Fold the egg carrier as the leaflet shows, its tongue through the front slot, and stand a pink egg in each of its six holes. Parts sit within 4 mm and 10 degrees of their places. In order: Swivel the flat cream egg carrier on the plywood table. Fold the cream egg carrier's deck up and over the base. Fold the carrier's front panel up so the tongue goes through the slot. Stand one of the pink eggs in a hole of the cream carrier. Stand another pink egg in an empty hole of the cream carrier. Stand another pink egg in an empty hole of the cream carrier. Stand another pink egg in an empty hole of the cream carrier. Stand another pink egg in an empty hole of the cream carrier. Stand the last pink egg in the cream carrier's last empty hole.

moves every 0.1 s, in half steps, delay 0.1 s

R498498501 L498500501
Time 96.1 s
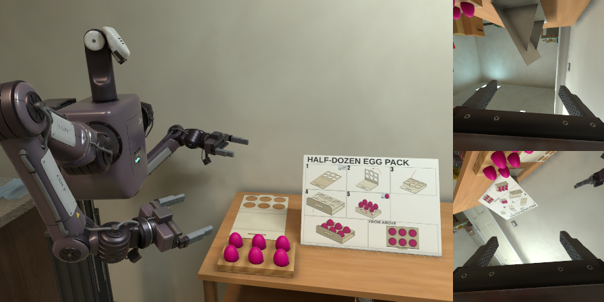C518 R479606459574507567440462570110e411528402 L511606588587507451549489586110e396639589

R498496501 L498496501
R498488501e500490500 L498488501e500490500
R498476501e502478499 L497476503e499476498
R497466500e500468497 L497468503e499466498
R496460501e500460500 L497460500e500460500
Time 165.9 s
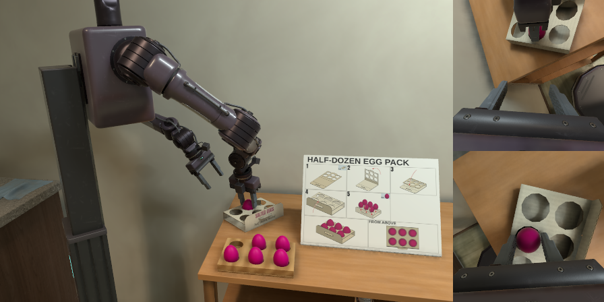C518 R516661577513597520582501443044e507563493 L484644598553585500440537429074e382567641

R499500498
hold
hold
R497500497500500500503
hold
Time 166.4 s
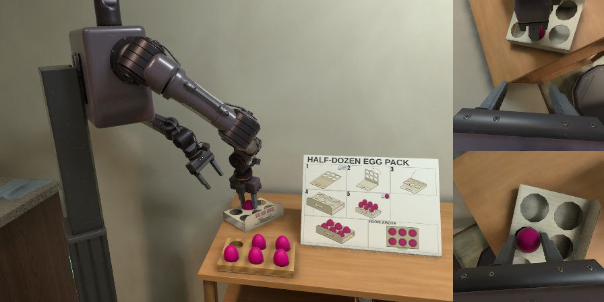C518 R517662577513597520582501443044e507563493 L484644598553585500440537429074e382567641

R499500498
hold
hold
hold
R497486497
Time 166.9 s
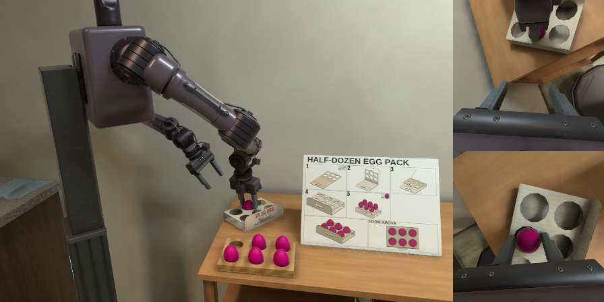C518 R516662577513597520582501443047e507563493 L484644598553585500440537429074e382567641

R495466491e512484489
R494444484502502499500
R496426474500504500500
R499434453499508498500
R501464422499514496500
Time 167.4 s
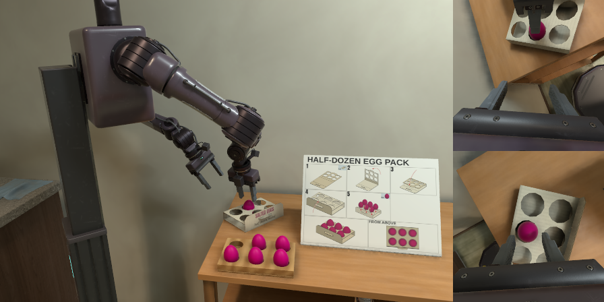C518 R515651574514597520581501442047e510559487 L484644598553585500440537429074e382567641

R500488399499518496500
R501496392500520497500e493478413
R501500395500520497500e490472416 Le508498503
R501500395499520496500e483470417
R500500397499520496500e477468419
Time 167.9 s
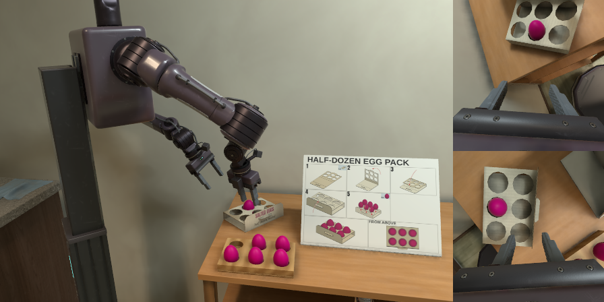C518 R516646546521596517569498428047e507552460 L484643597553585500440537429074e383567642

R500500397499520496500e474464422
R500500397499520496500e472460429
R500500397499520496500
R500506409499518496500
R500516433500516497500
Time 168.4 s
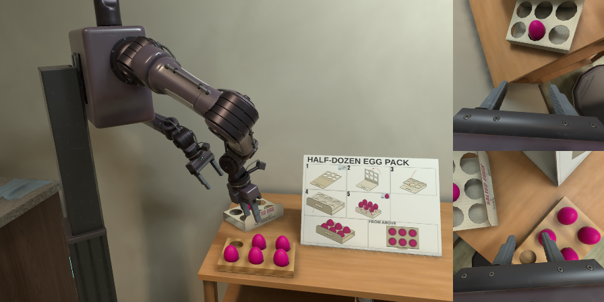C518 R517646520527596512555495417047e501543443 L484644597553585500440537429074e383567642

R500516460500512497500
R500508484
hold
hold
R497498500
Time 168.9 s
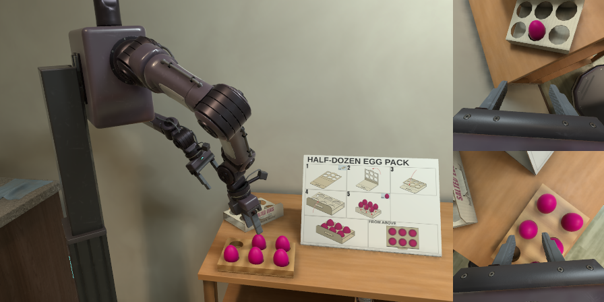C518 R517649510530595509547494412047e498539437 L485644597553585500440537429074e383567642

R500506500494500500507
R505520503486500502500
R509532508486500502500
R511542506
R510542502497500500500
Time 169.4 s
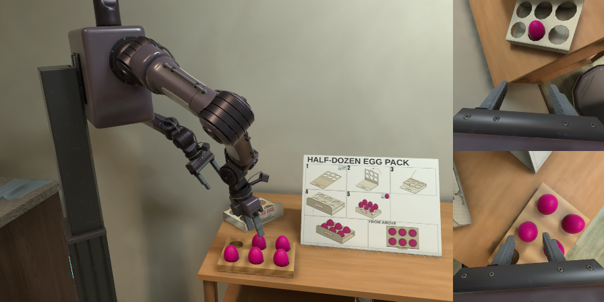C518 R519653511529596502547487413054e500544443 L484644597553585500440537429074e383567642

R507532499
R503518500
R499506498
hold
hold
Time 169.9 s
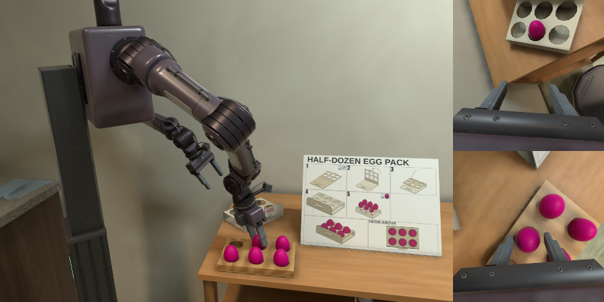C518 R521661511529596501547486413054e500549446 L484643597553585500440537429074e383567642

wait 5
R498498501500500500497
hold
hold
R497498500
R497498500500500500497
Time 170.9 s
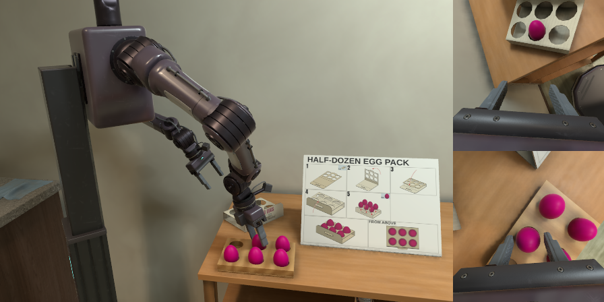C518 R521661511529596501547486413051e500549446 L485644597553585500440537429074e383567642

hold
R497500500500500500497
hold
R497498500500500500497
hold
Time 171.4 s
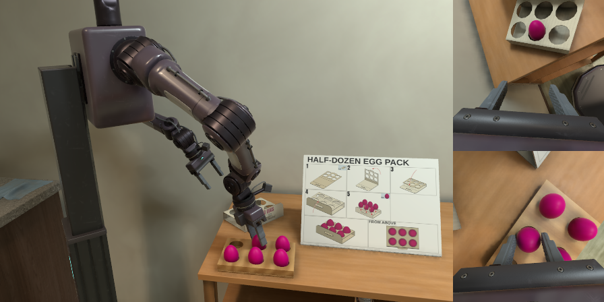C518 R521661511529596501547486413045e500549446 L484644597553585500440537429074e383567642

hold
hold
R498486501
R500464500
R500438503e506472489
R498418510e511468491
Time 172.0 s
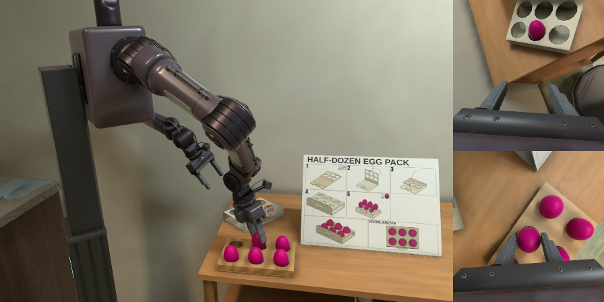C518 R521657511529596501548487413043e500547445 L485644597553585500440537429074e383567642

R502420533502496499500
R506442564503488500500
R508468588504484502500
R510490600504484502500
R509502601506484500500
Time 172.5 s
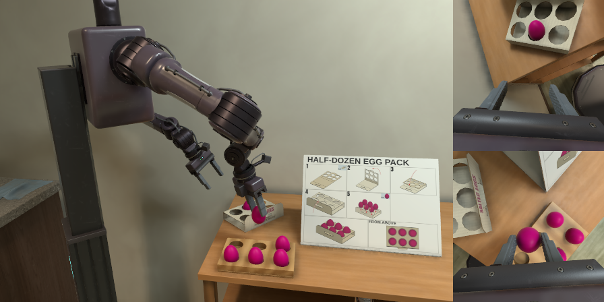C518 R522640524528596506554489417043e505545449 L484644597553585500440537429074e383567642

R509504601507482502500
R508502600507482502500e522522574
R508502600506484500500e520518578
R509504601506484500500e515518578
R509504601507482502500e509516577
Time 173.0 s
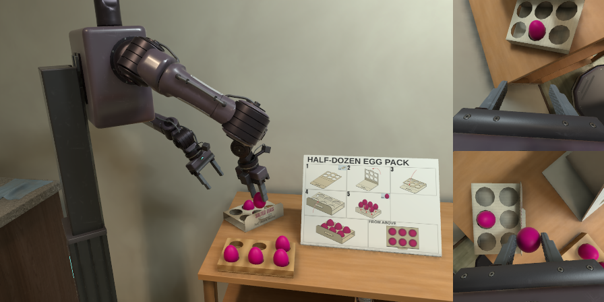C518 R525642552525596515567494426043e510553469 L484643598553585500440537429074e383567642

R508502600507482502500e506512577
R508502597506484500500e505508578
R507502587506486500500
R507500571506488500500
R504498547504492499500
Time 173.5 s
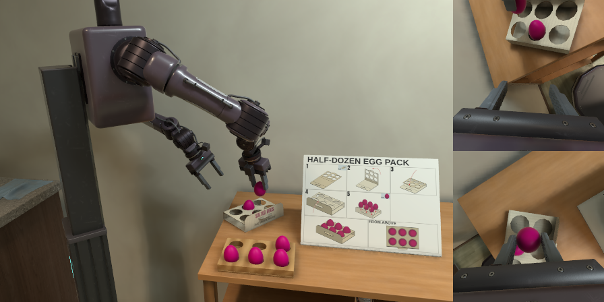C518 R528643580520595523578499437043e512556490 L484644598553585500440537429074e383567642

hold
R499498498
hold
hold
hold
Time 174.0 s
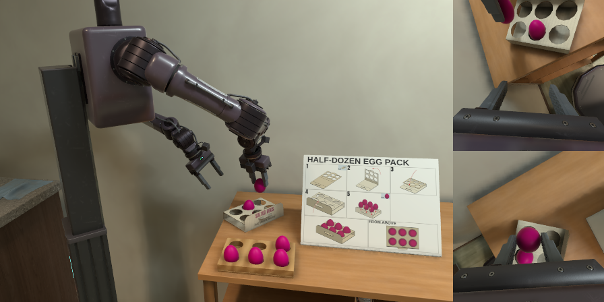C518 R528643586520595526580500440043e511557495 L484644598553585500440537429074e383567642

hold
R499500496
hold
hold
hold
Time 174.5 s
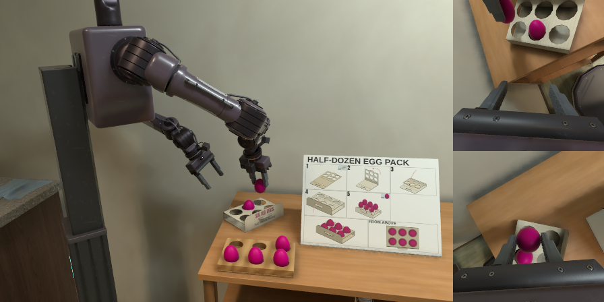C518 R528643586520595526580500440043e511557494 L484644598553585500440537429074e383567642

R497522500490500506500
R496548501481500511500
R495560504485500508500
R496562501493500504500
R496550498
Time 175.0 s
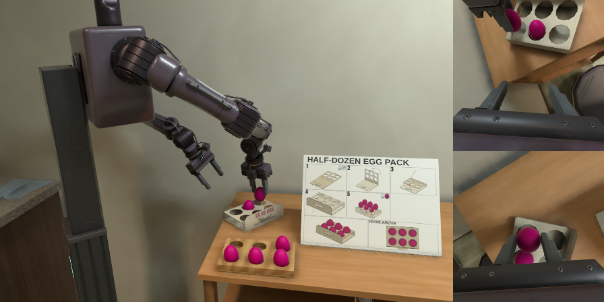C518 R528655587514598516580498440043e508559504 L484644598553585500440537429074e383567642

R499532496
R500516494
R502506493
R500502497
hold
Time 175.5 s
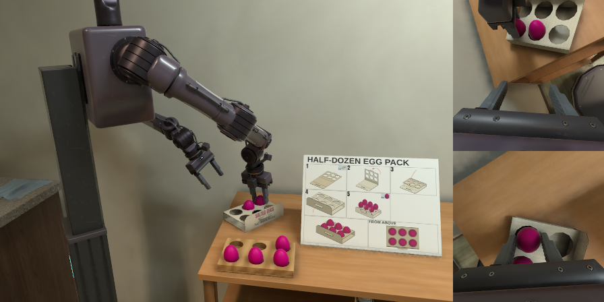C518 R528662586514598516580498440043e505561507 L484644598553585500440537429074e383567642

hold
hold
R497498497500500500504
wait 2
R500498497
hold
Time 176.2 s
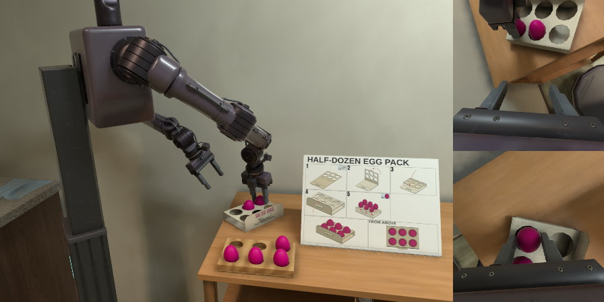C518 R528662586514598515580498440047e505561507 L484644598553585500440537429074e383567642

hold
R497486497
R493464492e514486488
R494442484500502500500e521480476
R496426474502504499500e524478463
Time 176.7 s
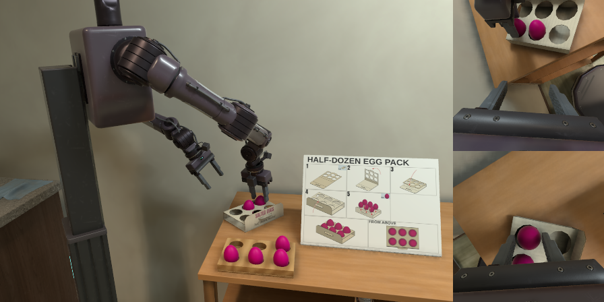C518 R528658586514598515580498440047e507560506 L484644598553585500440537429074e383567642

R502434451500508497500
R507464420500514497500
R510490399500518497500
R509500391500520497500
R509500391500520497500
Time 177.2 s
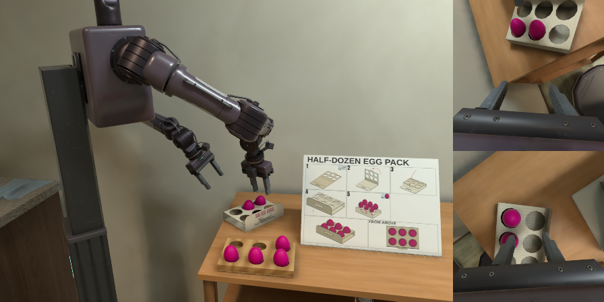C518 R529645569518597514573496432047e511556487 L484644598553585500440537429074e383567642

R508500394500520497500e495480412
R510500396502520496500
R510500396502518496500
R508500394500518497500
R510498396500520497500
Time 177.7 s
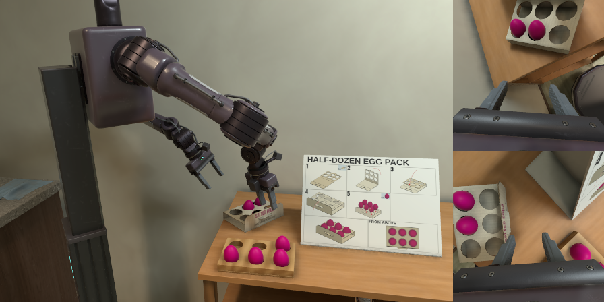C518 R532646540524596512559495420047e508551461 L484644598553585500440537429074e383567642

R510498396500520497500
R508500397500518497500
R506506410502516496500
R506516431502516496500
R503518458500512497500
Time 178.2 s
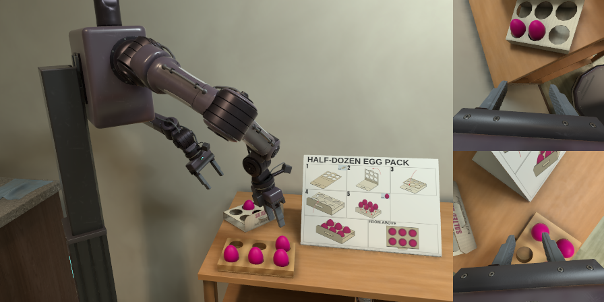C518 R535646512528596508544494410047e500541441 L484644597553585500440537429074e383567642

R500508484
L498500501
hold
R497498500
hold
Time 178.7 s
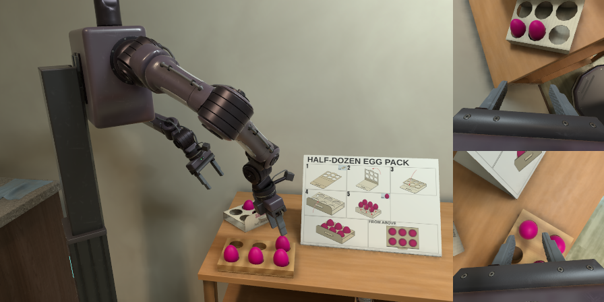C518 R536649506530595506539494408047e499540439 L485644598553585500440537429074e383567642

hold
R496498501e507498508
R497498503
hold
hold
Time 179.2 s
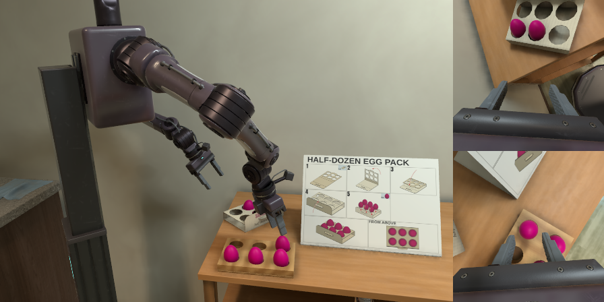C518 R536648507530595506539494408047e499540439 L485644597553585500440537429074e383567642

hold
R501514502494500500507
R507530502489500499500
R510540502492500499500
R513542502
R508536501
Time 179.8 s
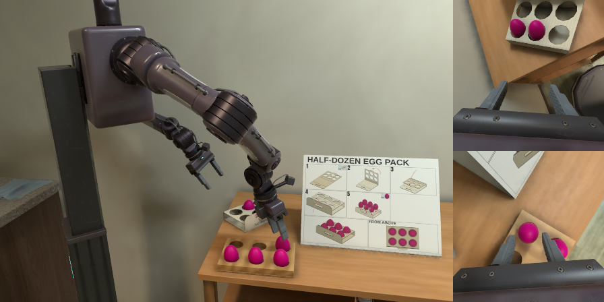C518 R538654507530595501539489409053e501544444 L484644597553585500440537429074e383567642

R506524500499500498500
R502510499
hold
hold
hold
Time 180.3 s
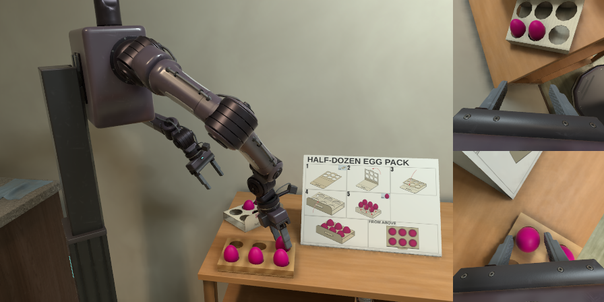C518 R539660507530595500539488409054e501548447 L484644597553585500440537429074e383567642

R498498501500500500497
hold
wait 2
R497498500500500500497
hold
R497500500500500500497
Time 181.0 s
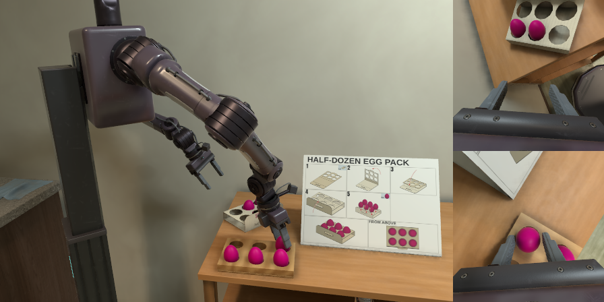C518 R539660507530595500539488409048e501548447 L485644597553585500440537429074e383567642

hold
R497498500500500500497
hold
R500498500500500500497
hold
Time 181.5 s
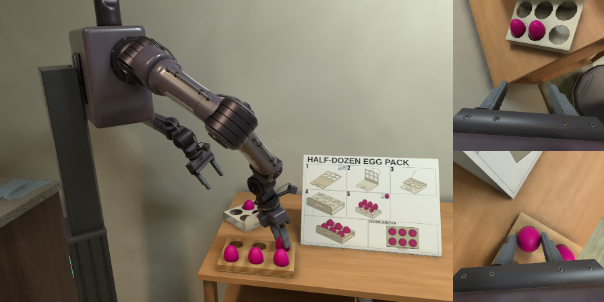C518 R539661507530595500539488409043e501548447 L485644597553585500440537429074e383567642

R497484500
R497460500
R497432505
R491412514
R478418535502494499500
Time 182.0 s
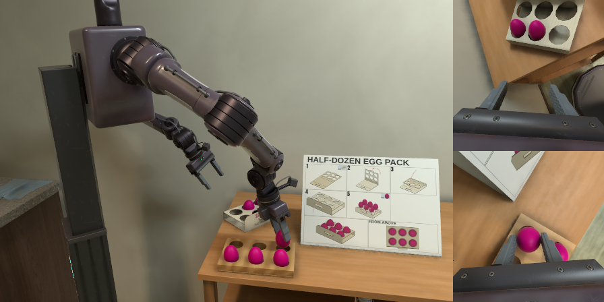C518 R539653507530595500539488409043e501544444 L485644597553585500440537429074e383567642

R460448564503480500500e515496514
R450476586505472503500e519514531
R447494594505472503500e518528542
R444502597504472502500e518536551
R444506597506472500500e516536555
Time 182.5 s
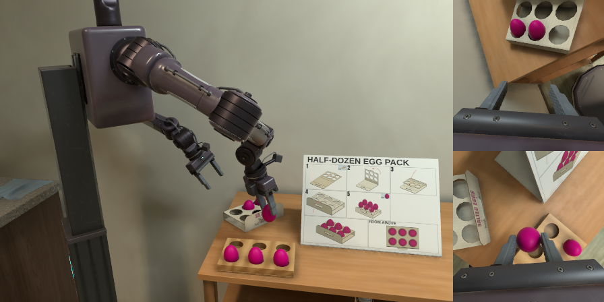C518 R527641528527596510557492418043e505547451 L485644598553585500440537429074e383567642

R444506594507472502500e513536558
R443504593505474503500e513536560
R441504594504474502500e511534567
R444504594506472500500e508530570
R449504585507474502500
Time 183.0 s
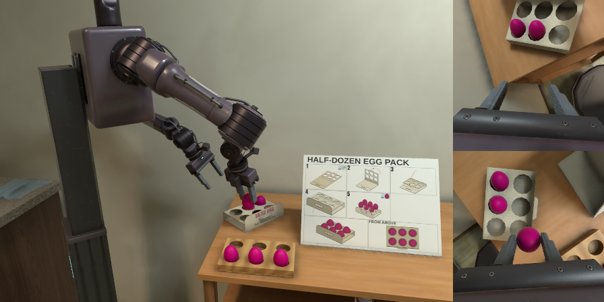C518 R513642552522595520575497434043e508554465 L484644597553585500440537429074e383567642

R459502568504480502500
R470500545503488500500
R486498518501494502500
hold
hold
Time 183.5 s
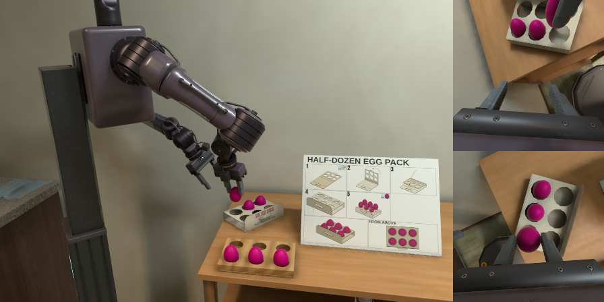C518 R504643568517595526585500447043e508559476 L484644598553585500440537429074e383567642

R500500497
R499512498
R496534501494502502500
R496554501491502502500
R497564503e493516525
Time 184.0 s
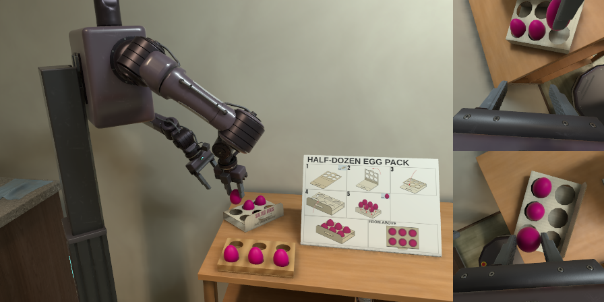C518 R504649568516596524584499446043e507562479 L484644597553585500440537429074e383567642

R497558500
R499544498
R499526496
R500510494
R500504494
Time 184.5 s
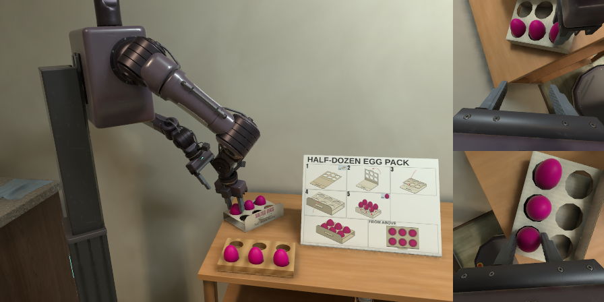C518 R504661568516596522584499446043e505564482 L484644598553585500440537429074e383567642

R500502497
hold
hold
R499500498500500500504
hold
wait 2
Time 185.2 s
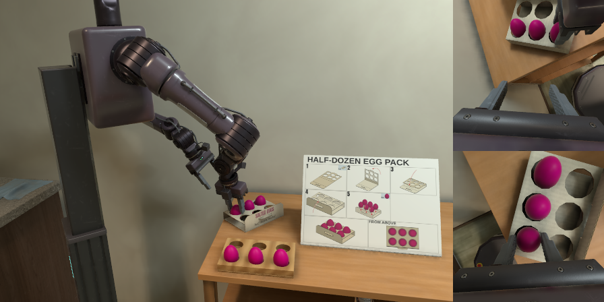C518 R504662568516596522584499446047e505565481 L484644598553585500440537429074e383567642

hold
R499498498
R496486495
R494464490
R493440483500502500500
R492424473500506500500e512476471
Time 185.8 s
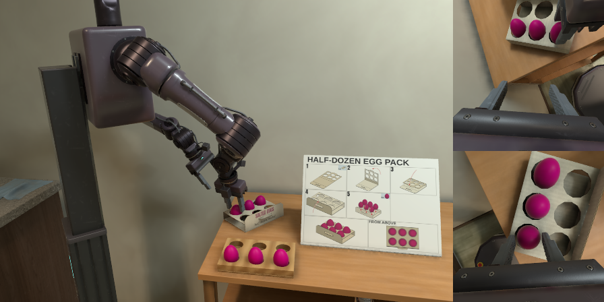C518 R503658567516596522584499446047e506564480 L484644598553585500440537429074e383567642

R492436448499514498500e508474458
R491468417497522500500
R487492394497526500500
R488498389497528500500
R488498389497528500500
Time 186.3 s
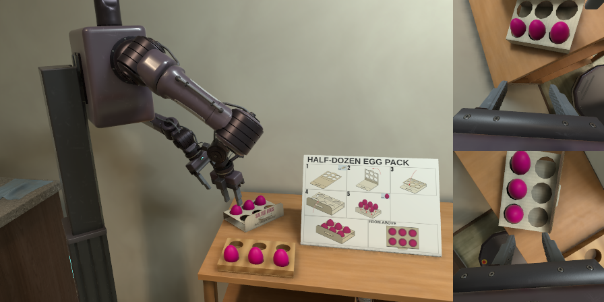C518 R501646550519596518575498434047e506557464 L484644598553585500440537429074e383567642

R489500390497528500500
R487500391497528500500
R487500391496528498500e476446430
R486500393496528498500
R486500393497528500500
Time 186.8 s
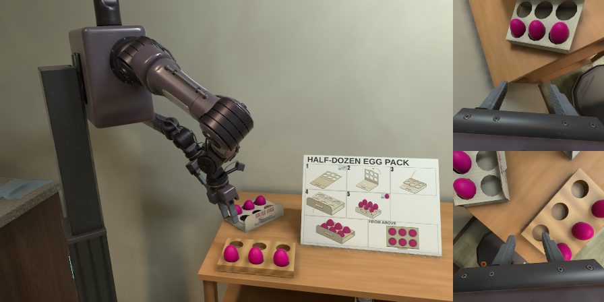C518 R498646519524597510554495416047e499545442 L484644597553585500440537429074e383567642

R486506406497526500500
R489516427499524498500
R493518456499516498500
R497508481
R499500496500502500500
